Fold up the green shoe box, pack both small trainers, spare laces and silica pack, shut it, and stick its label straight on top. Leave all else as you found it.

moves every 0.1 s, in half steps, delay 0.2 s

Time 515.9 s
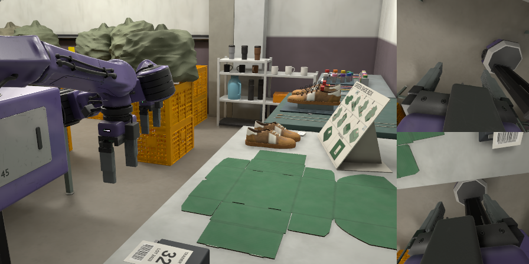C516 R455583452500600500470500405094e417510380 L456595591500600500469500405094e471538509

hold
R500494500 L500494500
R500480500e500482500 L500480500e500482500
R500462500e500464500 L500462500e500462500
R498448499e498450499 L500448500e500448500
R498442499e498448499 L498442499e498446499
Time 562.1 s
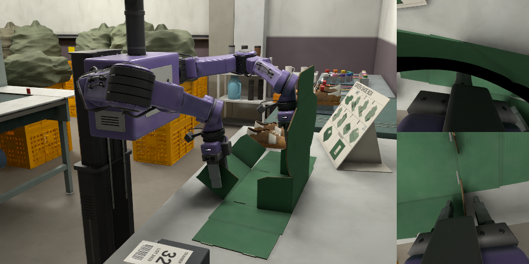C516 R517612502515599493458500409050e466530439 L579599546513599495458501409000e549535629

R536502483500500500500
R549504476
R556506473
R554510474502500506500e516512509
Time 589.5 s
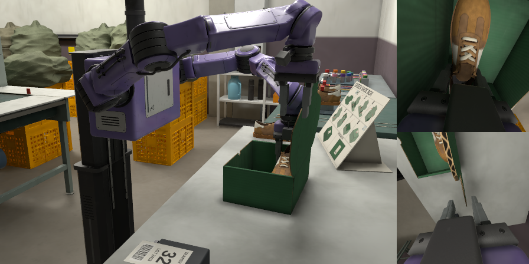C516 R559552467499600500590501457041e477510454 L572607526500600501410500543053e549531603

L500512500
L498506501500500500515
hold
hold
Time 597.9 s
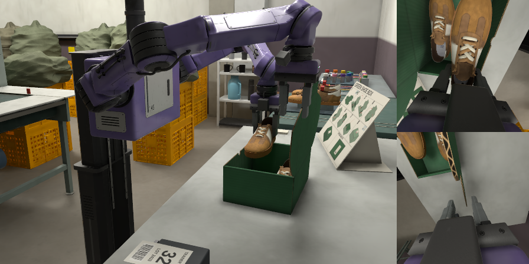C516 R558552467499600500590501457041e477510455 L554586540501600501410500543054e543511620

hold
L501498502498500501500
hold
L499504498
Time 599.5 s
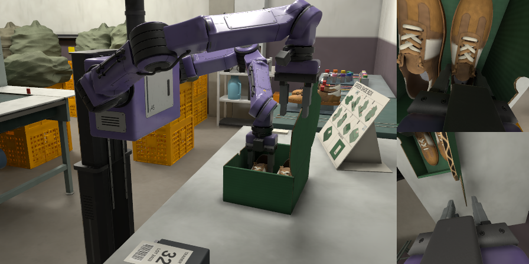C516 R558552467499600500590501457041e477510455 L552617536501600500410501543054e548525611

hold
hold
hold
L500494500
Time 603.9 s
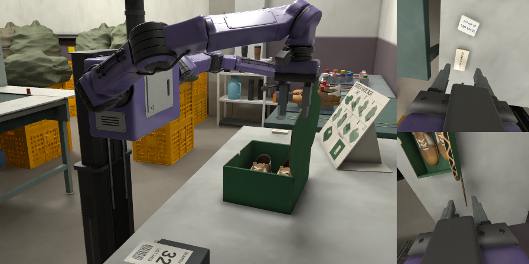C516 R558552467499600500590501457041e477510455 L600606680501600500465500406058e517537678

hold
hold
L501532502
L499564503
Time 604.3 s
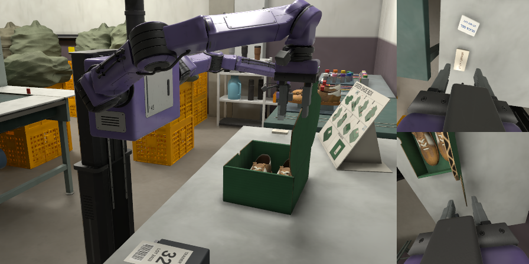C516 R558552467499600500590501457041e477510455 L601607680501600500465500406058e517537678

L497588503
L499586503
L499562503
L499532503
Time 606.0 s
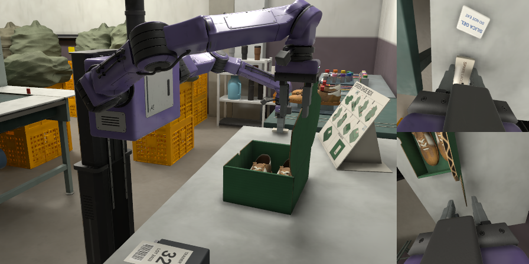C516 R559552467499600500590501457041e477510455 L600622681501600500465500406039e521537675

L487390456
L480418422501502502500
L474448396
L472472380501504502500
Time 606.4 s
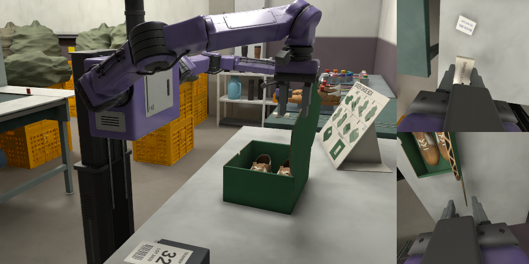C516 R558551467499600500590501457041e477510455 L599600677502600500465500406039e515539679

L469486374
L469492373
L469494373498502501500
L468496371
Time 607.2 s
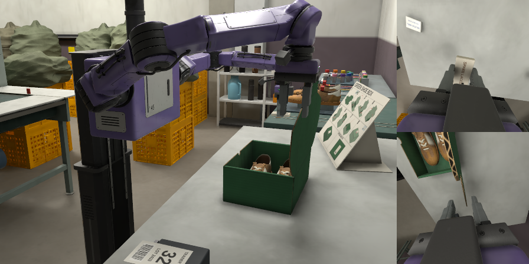C516 R558552467499600500590500457041e477510455 L588592630502600501462502408039e519531676

L468498371e547448445
L468496371498504501500e548454438
L466496371e546458432
L466496371e545456424
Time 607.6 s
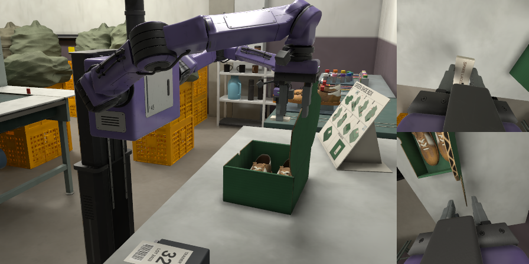C516 R558551467499600500590500457041e477510455 L583591610501600501461502408039e525523669

L466498371498502501500e544458416
L468496371498504501500e541462408
L468496371e537468403
L468496371e533474399
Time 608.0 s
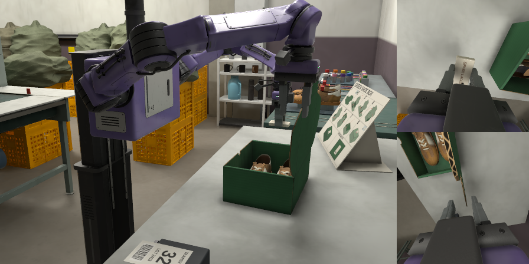C516 R558551467499600500590500457041e477510455 L577590586501600501460502409039e534515655

L466498371498502501500e528480396
L466496371e522484394
L466496371496502501500e516490390
L468498371e511496388
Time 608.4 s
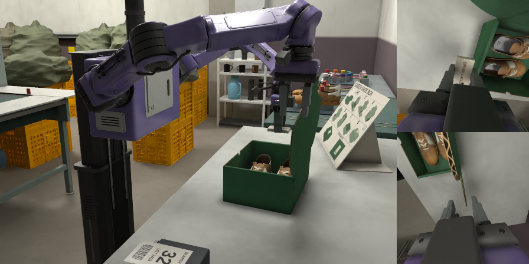C516 R558552467499600500590500457041e477510455 L572589563501600501458502409039e540509636

L473498394e504500408
L482500438e503502447
L491500478498500501500
hold
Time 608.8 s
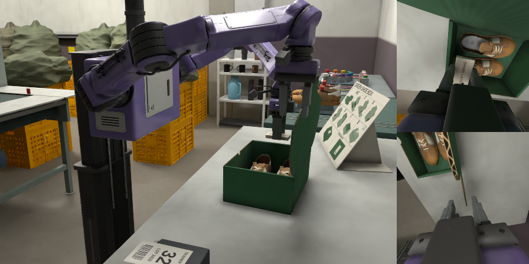C516 R558552466499600500590501457041e477510455 L566588538501600501457501410039e542508614

hold
hold
L498536494
L497572493
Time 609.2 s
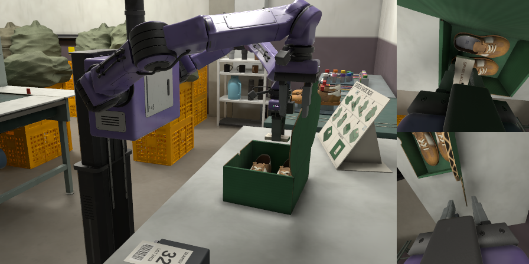C516 R558551467499600500590500457041e477510454 L565588538501600500457500410039e542508614

L497598493e518544476
L497594493e517546478
L496568495e512534482
L497536497e505516491
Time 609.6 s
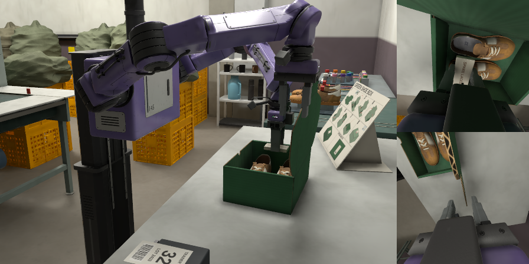C516 R558552467499600500590500457041e477510454 L565599536500600500457500410039e544512611

L498512501e504508499
L498504501500500500515
hold
hold
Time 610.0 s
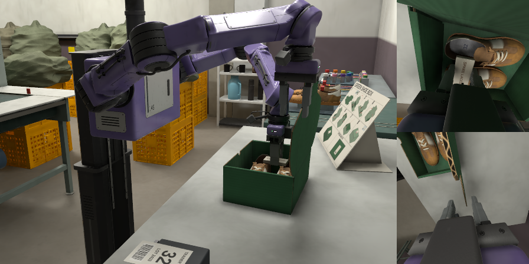C516 R558551467499600500590500457041e477510455 L565608536501600500457500410039e546517609

hold
L500492500
L500452500
L502412506
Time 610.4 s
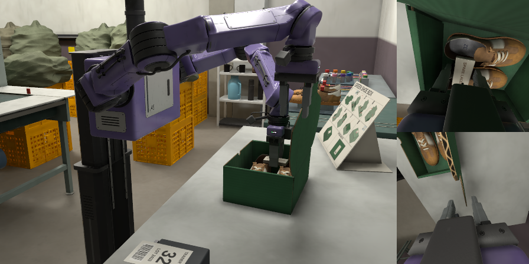C516 R558552467499600500590501457041e477510454 L565608536500600500457500410054e546517609

L512398530e484454545
L526416559e487468565
L540448590503510501500e494490582
L550476605504522500500e495506586
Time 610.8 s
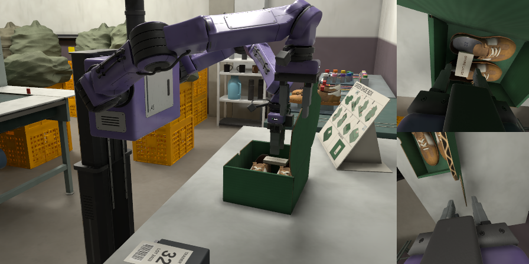C516 R558552466499600500590501457041e477510454 L565596537501600500457500410054e544511613

L554494614505534502500e496518588
L555500616507540501500e495526584
L552502615507544501500
L550504616507544501500
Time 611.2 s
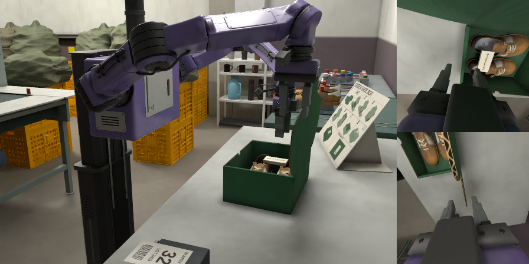C516 R558552467499600500590501457041e477510454 L575589558500600501444501417054e542512633

L551506617508544503500
L551506617509544501500e485532564
L551508617509544501500e483534561
L549510616509544501500e481536559
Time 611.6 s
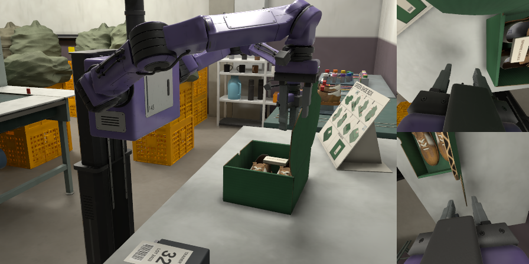C516 R558552467499600500590500457041e477510454 L583589576500600505425503434054e540515643

L549510618507544501500e480534553
L549510616507544501500e480532547
L549510616507544501500e481530540
L549510616509544501500e480526536
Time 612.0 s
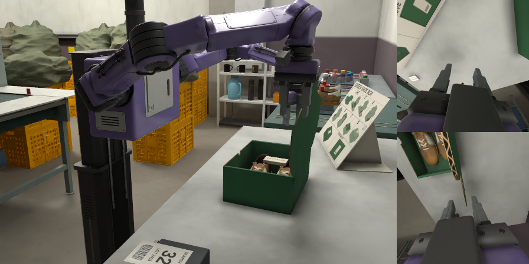C516 R558551467499600500590500457041e477510454 L593591598501600509409505458054e537522655

L549508616509544501500e479526534
L549508616507544501500
L549508616507544501500
L550510614507544501500
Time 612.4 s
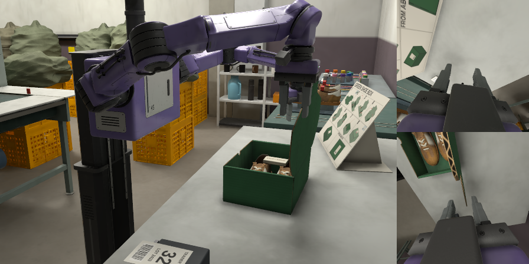C516 R558552467499600500590501457041e477510454 L602592620503599513401505486054e533527662

L550512614506544500500
L548516614506544500500
L547522613508544499500
L546534609509544501500
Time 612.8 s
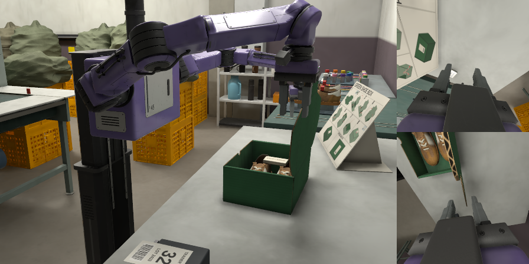C516 R558552467499600500590500457041e477510454 L611594642506599515401503514054e531531665

L545548603509544501500e514528488
L542556593506542500500
L529542562504528499500
hold
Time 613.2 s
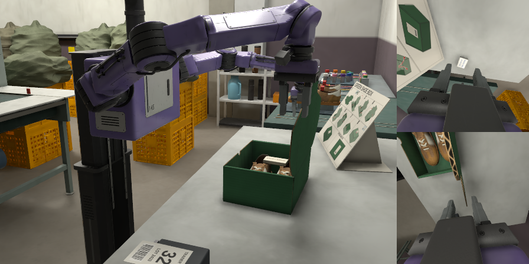C516 R558551467500600500590500457041e477510454 L619600662509598517409501542054e532534665

L505502502501504497500
hold
hold
hold
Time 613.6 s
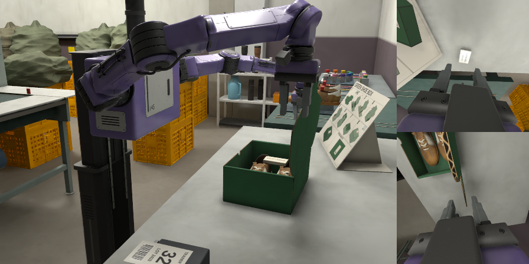C516 R558552467499600500590500457041e477510454 L623606670511598517415500553054e534537663

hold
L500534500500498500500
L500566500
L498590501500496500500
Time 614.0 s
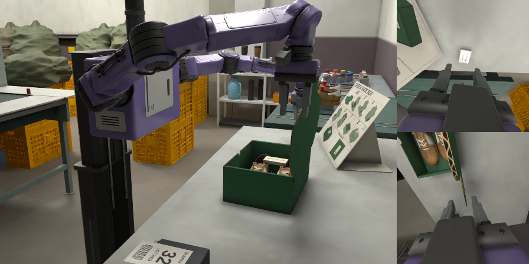C516 R558552467499600500590501457041e477510454 L623606670512598518415501553054e534537663

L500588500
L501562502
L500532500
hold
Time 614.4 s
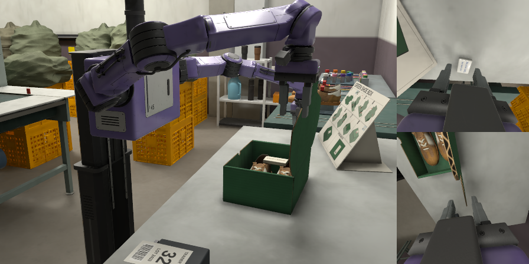C516 R559552467499600500590500457041e477510454 L623622671511598518414500552054e537543659

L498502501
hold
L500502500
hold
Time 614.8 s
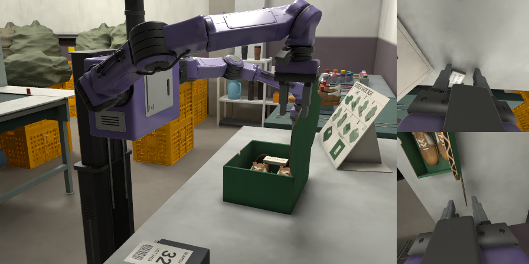C516 R558551467499600500590500457041e477510454 L623624670512598518414501552054e537543659

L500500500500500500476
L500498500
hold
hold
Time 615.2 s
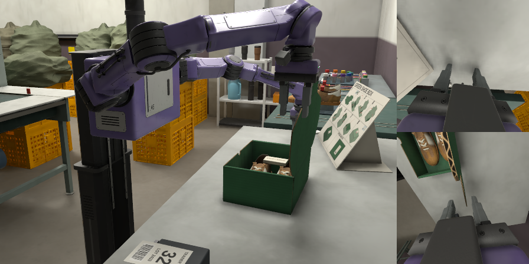C516 R558552467499600500590501457041e477510454 L623624671511598518414501552037e537543659

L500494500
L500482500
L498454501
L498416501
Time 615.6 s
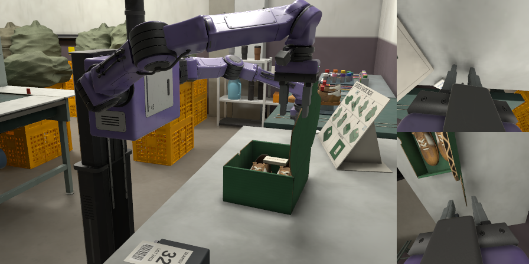C516 R558552467499600500590501457041e477510454 L623624671511598518414501552030e537543659

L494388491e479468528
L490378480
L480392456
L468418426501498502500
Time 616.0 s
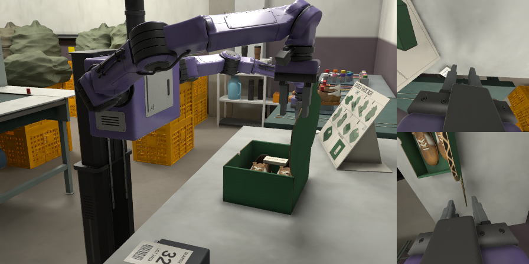C516 R558552467499600500590501457041e477510454 L623608670512598518414501552030e535538662

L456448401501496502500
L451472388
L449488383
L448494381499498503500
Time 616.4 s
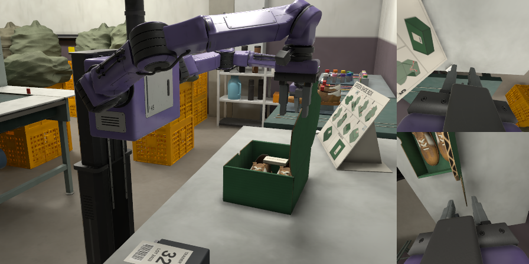C516 R558552467499600500590501457041e477510455 L617594656512598518414501550030e530533667

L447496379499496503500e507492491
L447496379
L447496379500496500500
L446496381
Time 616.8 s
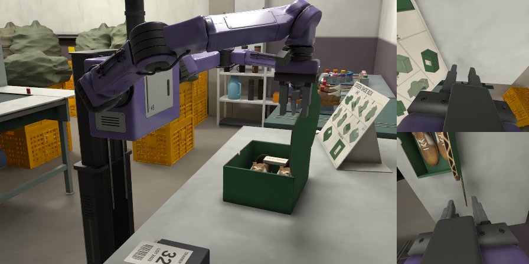C516 R558552467499600500590501457041e477510455 L607592634511598519413501549030e529531667

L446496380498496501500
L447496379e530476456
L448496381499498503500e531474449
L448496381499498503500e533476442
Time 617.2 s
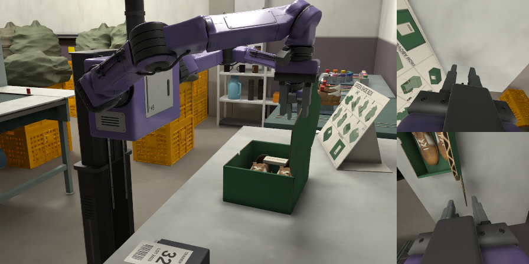C516 R558552467499600500590501457041e477510455 L597591612511598519412501547030e533527662

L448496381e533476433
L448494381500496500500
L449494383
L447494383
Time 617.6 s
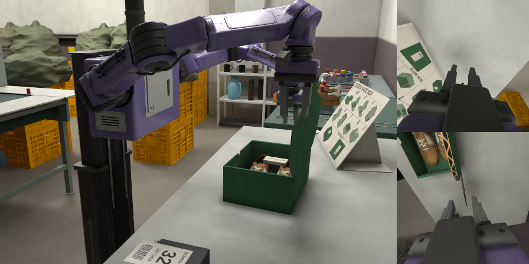C516 R558552467499600500590501457041e477510455 L588590589510598519411500546030e539522652

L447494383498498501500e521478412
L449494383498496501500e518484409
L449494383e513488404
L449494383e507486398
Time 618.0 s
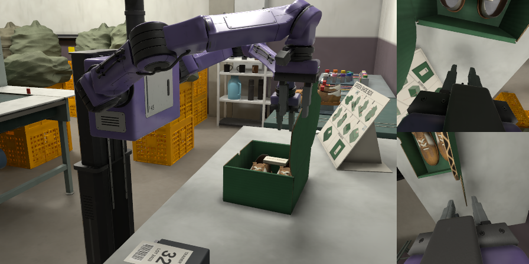C516 R558552467499600500590500457041e477510455 L578589567510598519410501544030e543516635

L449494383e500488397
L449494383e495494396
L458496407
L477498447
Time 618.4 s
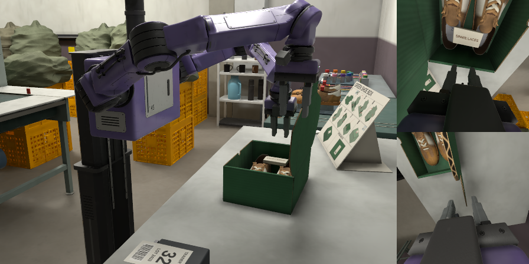C516 R558552467499600500590500457041e477510455 L569588545510598520410500543030e545514616

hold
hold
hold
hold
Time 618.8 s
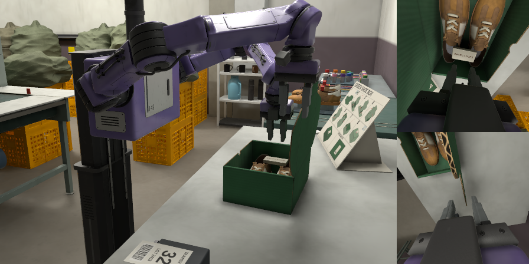C516 R558552466499600500590501457041e477510454 L564588535510598519410500543030e544514605

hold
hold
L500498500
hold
